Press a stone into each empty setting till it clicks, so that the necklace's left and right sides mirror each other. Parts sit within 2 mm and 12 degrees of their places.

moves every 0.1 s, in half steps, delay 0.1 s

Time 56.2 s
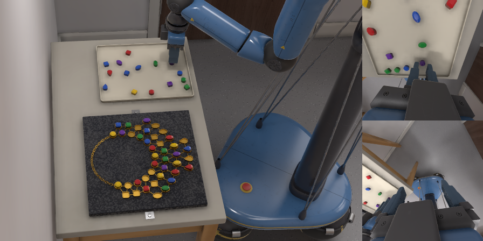C552 R517817636500600500544500590094e594782637 L521842577500600500501500600021e592797543

L499516499
L499518499
L500514500
L500510500
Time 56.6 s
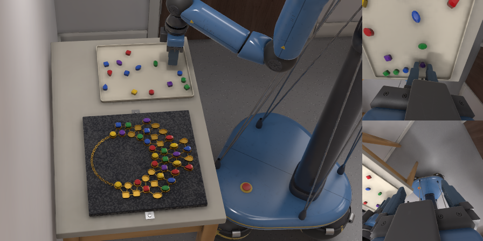C552 R517817636500600500544500590094e594782637 L520846577500600500501500600021e592797543

hold
L500502500
L501500501500500500479
hold
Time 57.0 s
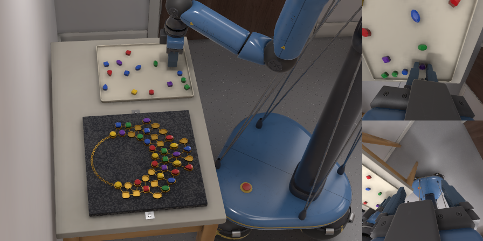C552 R517817636500600500544500590094e594782637 L520847577500600500501500600021e592797543

hold
hold
hold
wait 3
L500486500
